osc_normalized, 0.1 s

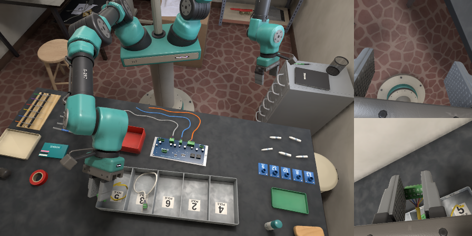R 967 -222 273, 81 -27 -53, -46 -85 -27, 24. L 509 463 138, 39 11 -92, 49 -87 11, 94. Camera 1119 -29 851, -53 6 -85, 13 99 -1

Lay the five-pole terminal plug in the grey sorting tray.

[-0.024, -0.030, -0.082, 0.034, 0.044, 0.000, 1.00, 0.000, 0.000, 0.000, 0.000, 0.000, 0.000, -1.00]
